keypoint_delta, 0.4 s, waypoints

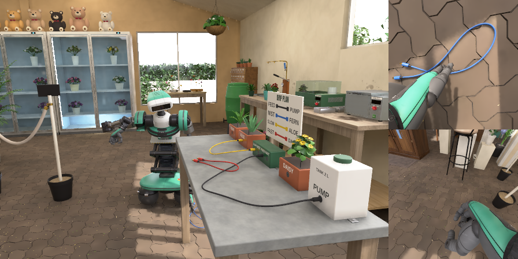R -648 571 2141, 18 88 -43, -98 18 -4, 13, tips 17 27 107, 17 67 108, 6 43 75, -10 40 66, -21 39 60. L -118 1225 2304, -70 65 -30, -61 -76 -21, 29, tips 55 -104 74, 27 -143 97, 4 -153 102, -17 -145 98, -40 -123 85. Base. Camera 1324, 0 21 98, 100 2 0

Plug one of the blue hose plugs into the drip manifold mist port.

R500500500505500500496501500t500500500i500500500m499501500r500500501l500500500 L524507538495491502487487495t500500500m500500500r499500500l500500500 B500500500
